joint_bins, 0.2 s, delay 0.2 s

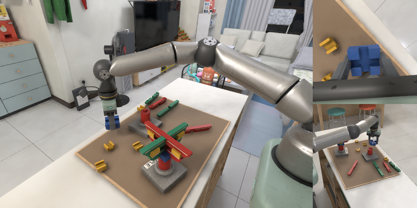R joints -163 -74 -109 68 -68 79 -3, 673 165 841, 0 0 -100, 76 -65 0, 55. Torso joints 476. Camera 207 535 1283, 48 -70 -53, -82 -57 1

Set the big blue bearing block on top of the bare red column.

138 134 133 141 130 130 114 105 128
